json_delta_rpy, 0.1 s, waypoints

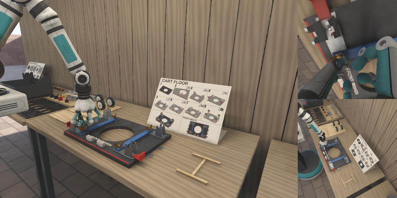R 373 -218 59, 0 0 -100, 34 -94 0, 24, tips 0 -5 149, 26 -8 108, 16 22 109, -16 22 108, -26 -8 109. Base. Camera -150 -1007 464, 77 57 -28, 60 -80 1

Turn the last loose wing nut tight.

{"arm": {"position": {"x": -16.0, "y": -12.2, "z": -0.2}, "rotation": {"roll": -0.1, "pitch": -0.3, "yaw": 0.0}, "grip": 0.14, "thumb": {"thumb_x": 0.0, "thumb_y": 1.5, "thumb_z": -0.3}, "index": {"index_x": 0.4, "index_y": -0.4, "index_z": -0.5}, "middle": {"middle_x": -0.2, "middle_y": -0.5, "middle_z": 0.8}, "ring": {"ring_x": 0.2, "ring_y": -0.5, "ring_z": 0.6}, "little": {"little_x": 0.2, "little_y": 0.7, "little_z": 1.5}}, "base": {"forward": 0.0, "left": -0.1, "turn_left": 0.0}}
